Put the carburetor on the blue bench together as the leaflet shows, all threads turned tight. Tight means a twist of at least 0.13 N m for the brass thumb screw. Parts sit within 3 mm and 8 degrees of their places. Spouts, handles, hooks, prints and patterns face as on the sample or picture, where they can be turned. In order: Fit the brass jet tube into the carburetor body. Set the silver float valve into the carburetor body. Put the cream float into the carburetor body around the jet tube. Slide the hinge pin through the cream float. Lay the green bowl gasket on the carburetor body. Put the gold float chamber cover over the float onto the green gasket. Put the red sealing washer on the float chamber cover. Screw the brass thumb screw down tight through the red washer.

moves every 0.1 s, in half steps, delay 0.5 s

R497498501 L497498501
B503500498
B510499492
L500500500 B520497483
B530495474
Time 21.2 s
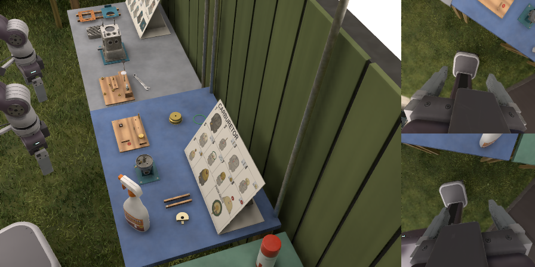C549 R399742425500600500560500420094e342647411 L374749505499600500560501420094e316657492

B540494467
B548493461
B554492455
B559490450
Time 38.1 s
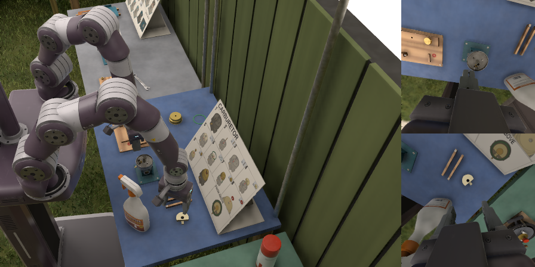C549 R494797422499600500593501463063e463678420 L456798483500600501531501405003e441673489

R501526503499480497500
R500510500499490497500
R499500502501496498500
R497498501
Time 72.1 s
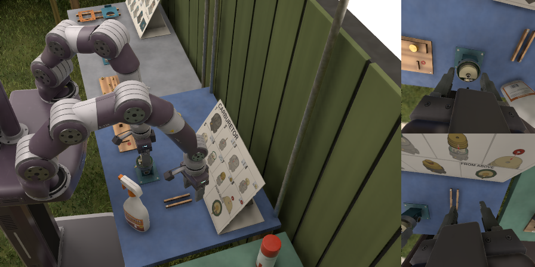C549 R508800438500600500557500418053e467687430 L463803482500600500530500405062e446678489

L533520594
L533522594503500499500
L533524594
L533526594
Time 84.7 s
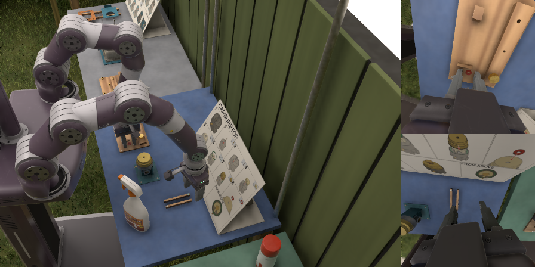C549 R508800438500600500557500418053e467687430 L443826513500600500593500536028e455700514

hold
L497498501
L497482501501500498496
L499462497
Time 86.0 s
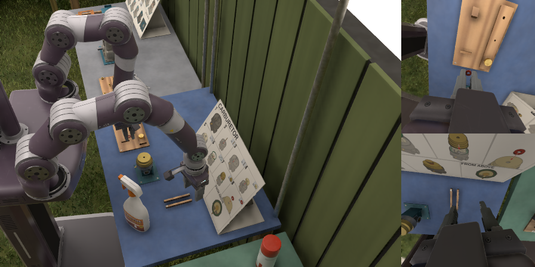C549 R508800438500600500557500418053e467687430 L446810508501600501593499536014e447683508

L528506440
L518512464
L508516486
L502510496
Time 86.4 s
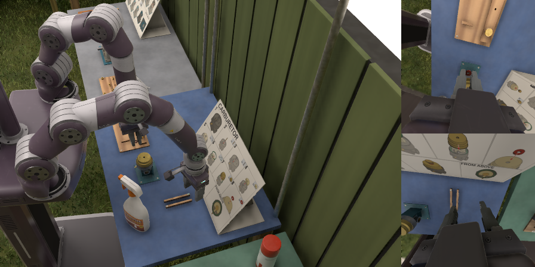C549 R508800438500600500557500418053e467687430 L455800492500600500593500536013e442674495

hold
hold
hold
hold
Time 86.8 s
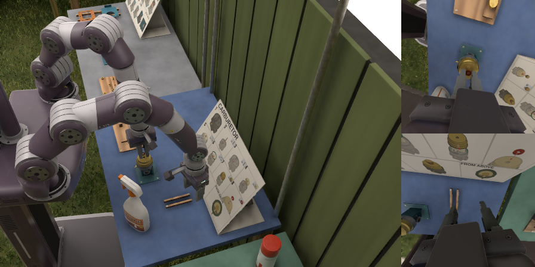C549 R508800438500600500557500418053e467687430 L463801479500600501593500536013e444678487

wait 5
L497502501498500499500
L497504501
L497504501
L499502502500500500511
hold
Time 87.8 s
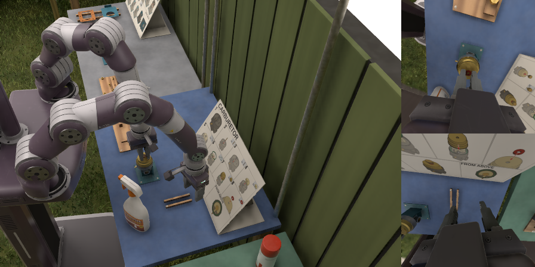C549 R508800438500600500557500418053e467687430 L463802479500600500593500536013e444678487

hold
hold
hold
L498500499
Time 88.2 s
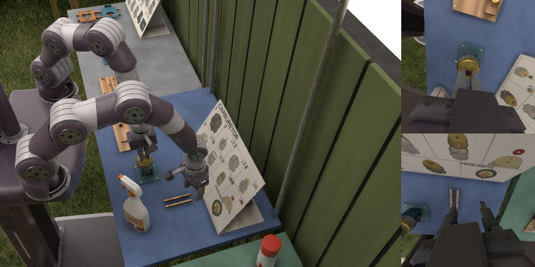C549 R508800438500600500557500418053e467687430 L463803479500600500593500536019e444679487

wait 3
L497482501
L496468507
L491474536500494500500
L487488568500488500500
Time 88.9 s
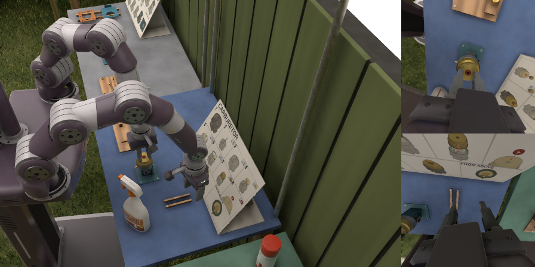C549 R508800438500600500557500418053e467687430 L463804479500600500593500536024e445679487

L483500589500484500500
L481510597500484500500
L481524597502484501500
L481538592502484501513
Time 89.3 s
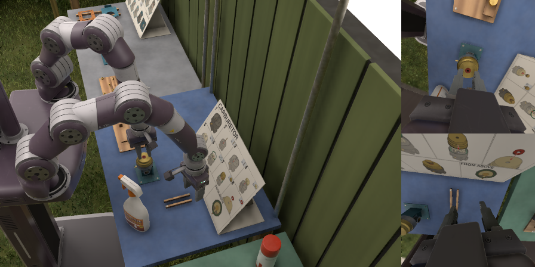C549 R508800438500600500557500418053e467687430 L462799482501600500593500538024e442675490

L483550584502484501500
L484554574500486500500
L484552558501490498500
L488544542501492498500
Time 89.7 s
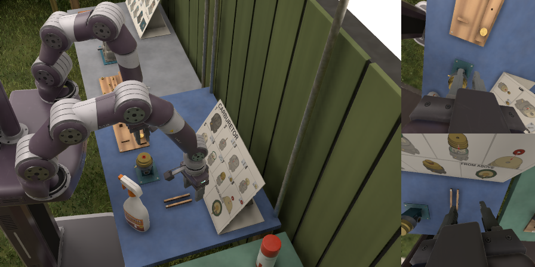C549 R508800438500600500557500418053e467687430 L459802501500600499588500548024e445676503

L495532522501494498500
L496522507500496500500
L497510501
Le452508492
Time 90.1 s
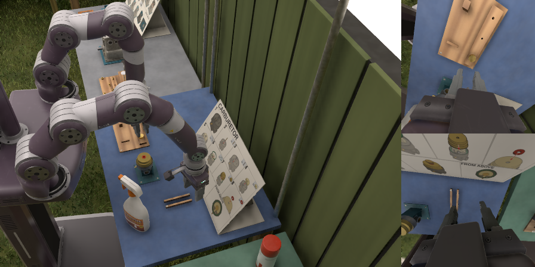C549 R508800438500600500557500418053e467687430 L456813517500600500582500557037e451686516

Le451506489
Le451506489
Le450506491
Le452506492
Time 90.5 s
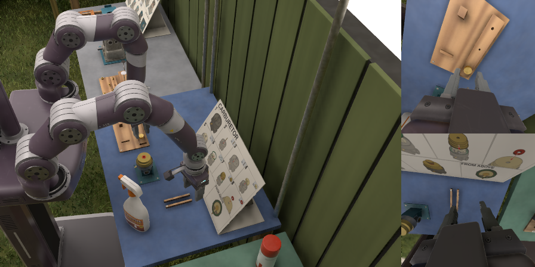C549 R508800438500600500557500418053e467687430 L455818520500600500580500559037e453691520

Le452506492
Le452506492
Le452506492
Le452506492
L498500499
Le451506489
Le451506489
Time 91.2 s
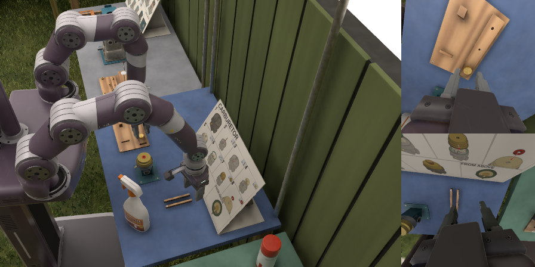C549 R508800438500600500557500418053e467687430 L456818520500600500580500559037e453691520

Le450506491
L498498499e450506491
Le450506491
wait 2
L495508502
L491518504
L494522503
L497516501
L498508499
hold
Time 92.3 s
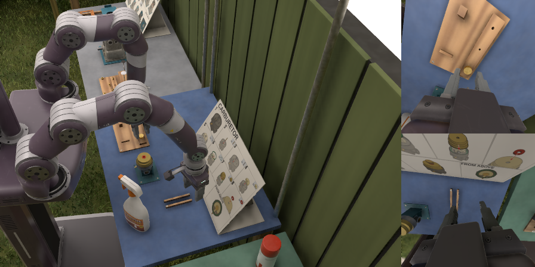C549 R508800438500600500557500418053e467687430 L455819520500600500580500559037e453692520

hold
L497498501500498500478
hold
hold
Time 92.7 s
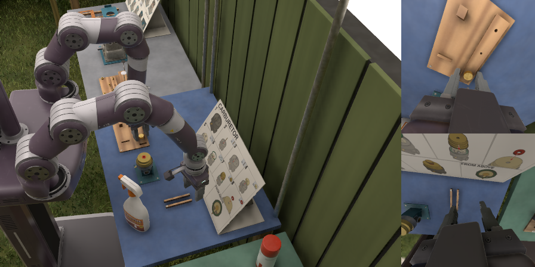C549 R508800438500600500557500418053e467687430 L455822520500600500580500559037e454695520

hold
L498496499
L498482499501500498496
L499462497
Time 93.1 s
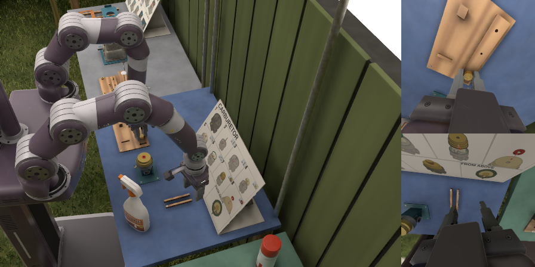C549 R508800438500600500557500418053e467687430 L454823521500600500580500560019e454695521

L502436485500498500500
Re500502500 L505420471499494502500e476426469
L508422448499490502500
L513432427500484500500
L514444412500482500500
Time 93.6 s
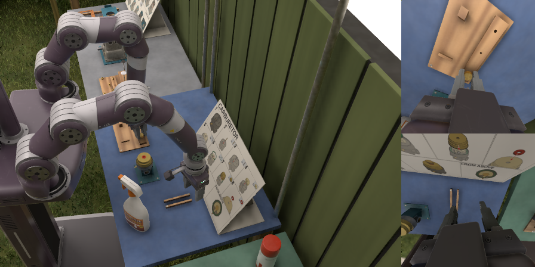C549 R508800438500600500557500418053e467687430 L455819520501600500580499560019e453692520

L516456404499480502500
L518470400499478502500
L517484402498478499500
L513496414498482499500
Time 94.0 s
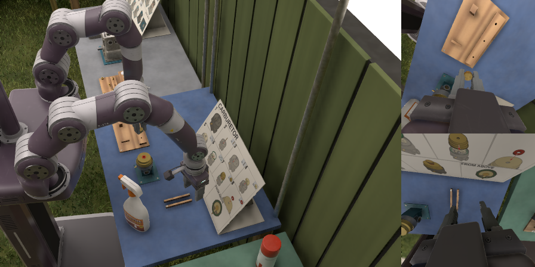C549 R508800438500600500557500418053e467687430 L456803510501600500575500566019e447676510

L510502432497486501500
L506510460497488501500
L502516483498492499500
L500510496
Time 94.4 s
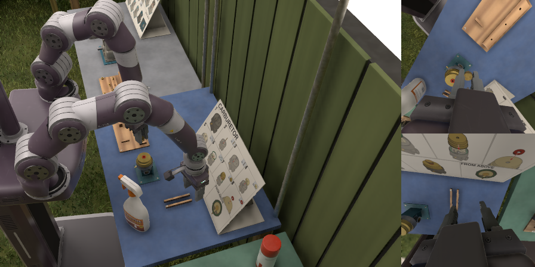C549 R508800438500600500557500418053e467687430 L460796492500600501565499576019e443672498

L498502499
hold
hold
hold
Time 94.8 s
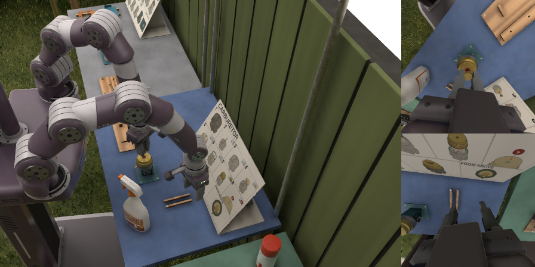C549 R508800438500600500557500418053e467687430 L462798480500600500557500582019e443674488

L497500501
L497502501502500501500
L496504500
L496506500
L497506501
L498506499
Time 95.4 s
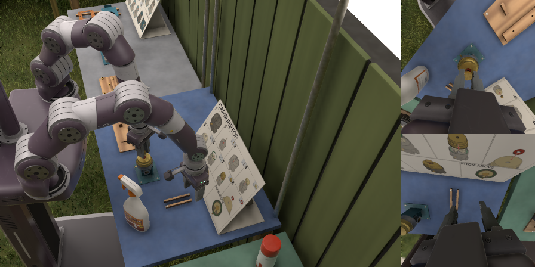C549 R508800438500600500557500418053e467687430 L462799480500600500557500582019e443675488

hold
L497508501
L497512501
hold
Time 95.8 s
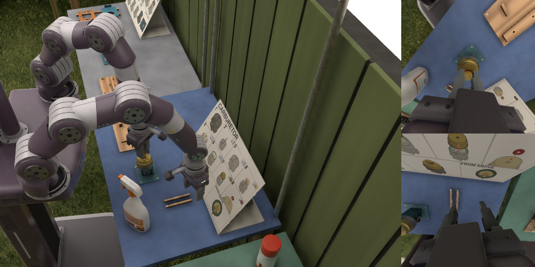C549 R508800438500600500557500418053e467687430 L462800480500600501557500582019e444676487

L497508501502500501505
hold
hold
hold
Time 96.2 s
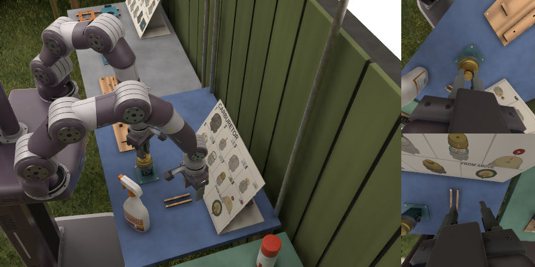C549 R508800438500600500557500418053e467687430 L462801480500600501557500582020e444676487

hold
L497506501500546500490
L496508503500592500500
L496506503501610503500
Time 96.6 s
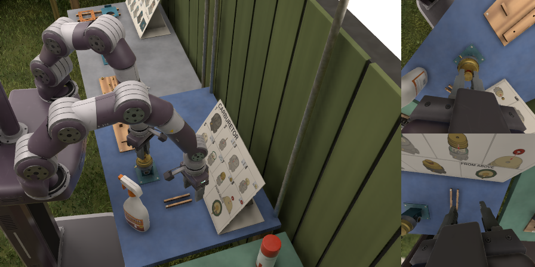C549 R508800438500600500557500418053e467687430 L462801480500600501557499582019e444676487

L495500502502610501500
L495500502500610500500
L496500503499610502500
L496500503502610501500
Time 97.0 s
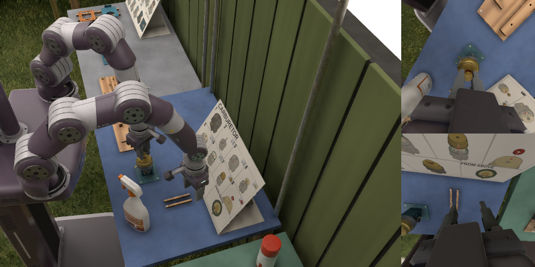C549 R508800438500600500557500418053e467687430 L462802480500600501581499559019e445677487

L496500503502612501500
L497500501501612503500
L497500501501610503500
L497500501502612501500
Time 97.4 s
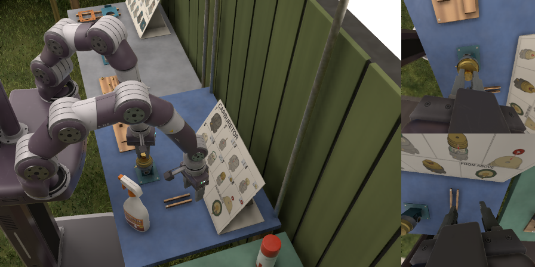C549 R508800438500600500557500418053e467687430 L462802480500600501600500490019e445677486

L497500501502610501500
L497500501502610501500
L497500501502610501500
L498500499502610501500
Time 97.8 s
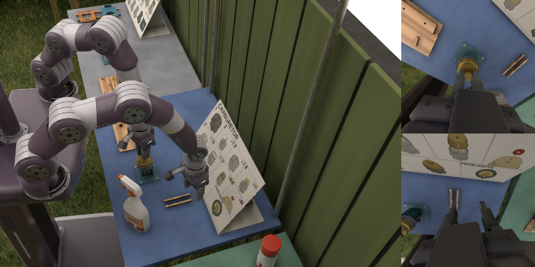C549 R508800438500600500557500418053e467687430 L462802480500600501559501420019e446677486

L498500499502612501500
L498500499502612501500
L498500499502612501500
L498500499502610501500
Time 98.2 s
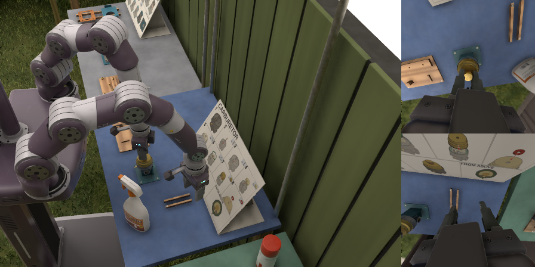C549 R508800438500600500557500418053e467687430 L462802480500600501470500405019e446677486

L496500498500610500500
L496500498500610500500
L496500498500610500500
L496500498500612500500
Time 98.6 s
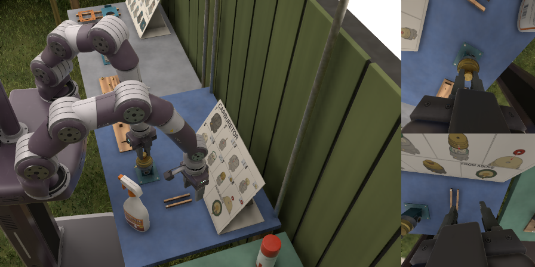C549 R508800438500600500557500418053e467687430 L462802480499600501409500459019e447677486

L496500498502612501500
L496500498502612501500
L496500500499610502500
L494500499499610502500
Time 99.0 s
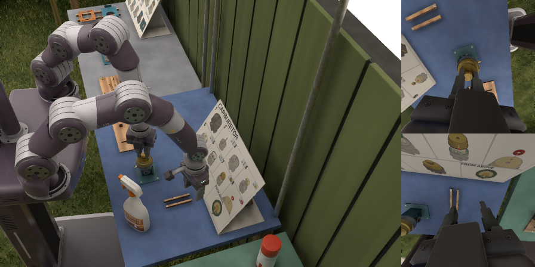C549 R508800438500600500557500418053e467687430 L462802480500600501408499539019e447677486

L494500499502604501500
L496500500502566501500
L496500500500514500511
L496500500500458500500
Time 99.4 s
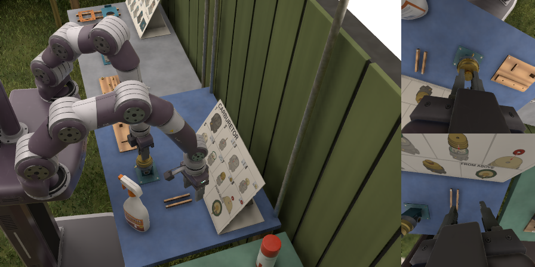C549 R508800438500600500557500418053e467687430 L462802480500600501468499595019e448677486

L498500499500414500500
L498500499500394500500
L497498501500390500500
L499498502498390499500
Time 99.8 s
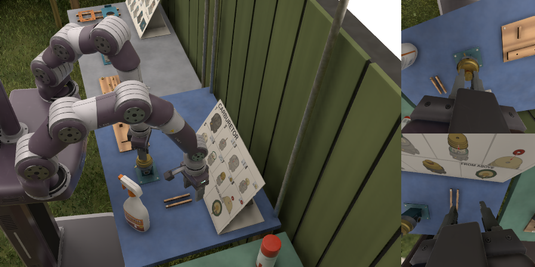C549 R508800438500600500557500418053e467687430 L462802480500600501515499599030e448677485

L500498500499390497500
L498498499500392500500
L498498499500392500500
L499498502500390500500
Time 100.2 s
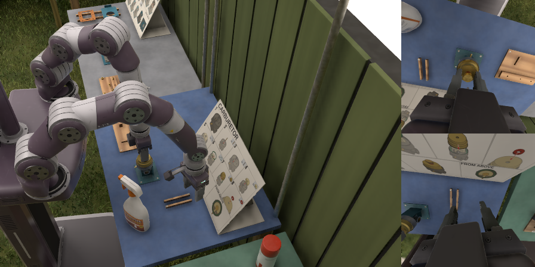C549 R508800438500600500557500418053e467687430 L462802480499600501446498584030e447677485

L499500502500390500500
L499500502498390499500
L497498501499390497500
L497498501500392500500
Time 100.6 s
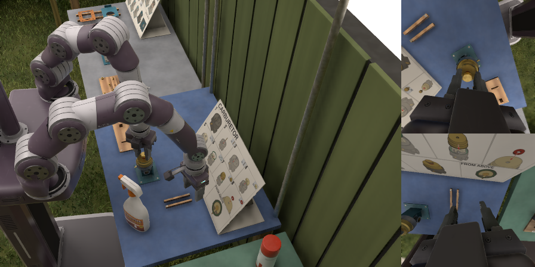C549 R508800438500600500557500418053e467687430 L462802480499600501401499517030e447677486

L498498499500392500500
L497498501500392500500
L497498501500390500500
L497500501498390499500
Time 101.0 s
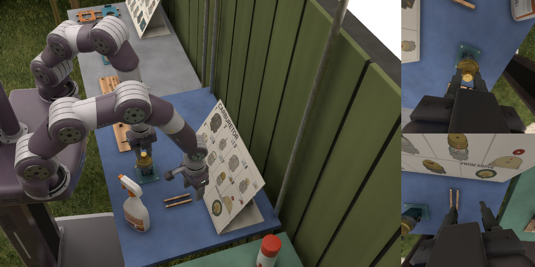C549 R508800438500600500557500418053e467687430 L462802480500600501415500447030e447677486

L497500501499392497500
L499498502501392498500
L498498499500390500500
L498498499498390499500
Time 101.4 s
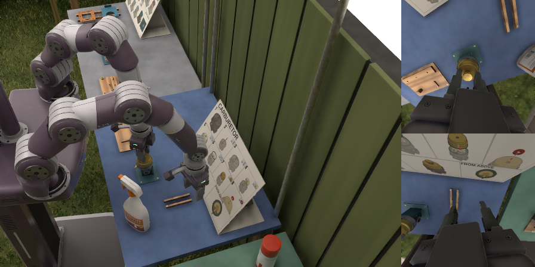C549 R508800438500600500557500418053e467687430 L462802480499600501491501400030e446677486

L497498501498390499500
L497498501498390499500
L497500501501392498500
L497500501501392498500
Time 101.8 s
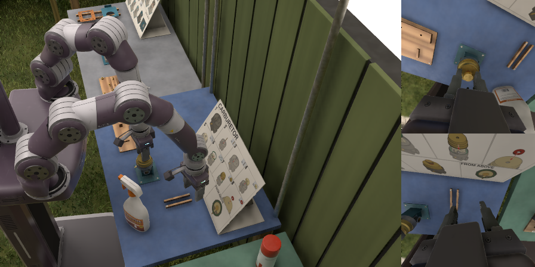C549 R508800438500600500557500418053e467687430 L462802480500600501558501419030e446677486

L498498499498390499500
L500498500498390499500
L497498501500398500500
L497498501500436500500
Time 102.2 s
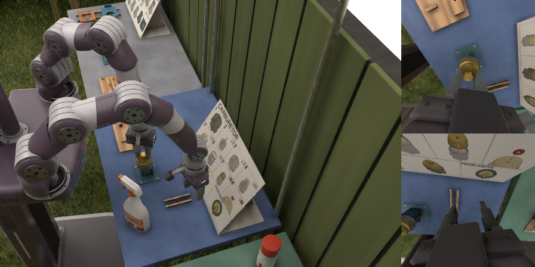C549 R508800438500600500557500418053e467687430 L462802480499600501600501498030e445678486

hold
hold
hold
L497500501500546500470
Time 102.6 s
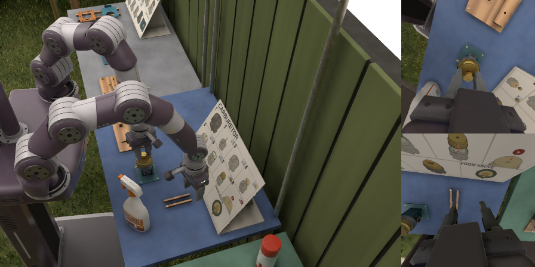C549 R508800438500600500557500418053e467687430 L462802480499600501577500564030e445678487

L497500501500592500500
L499498502500610500500
L499498502500610500500
L497500501502610501500
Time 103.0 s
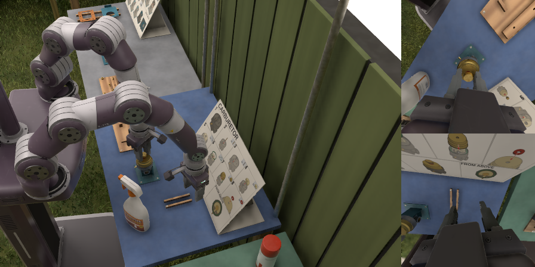C549 R508800438500600500557500418053e467687430 L462802480499600501563500577030e445678487

L498500499502610501500
L497500501500610500500
L497500501500610500500
L497500501502610501500
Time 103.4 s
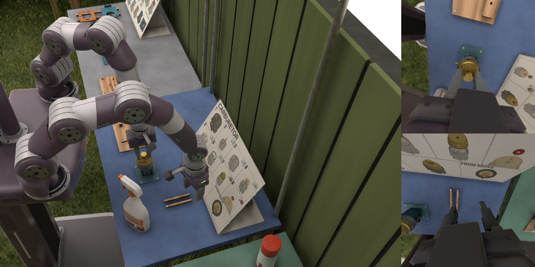C549 R508800438500600500557500418053e467687430 L462802480499600501599500513030e445678487

L497500501502610501500
L497500501501610503500
L497500501501610503500
L497500501502610501500
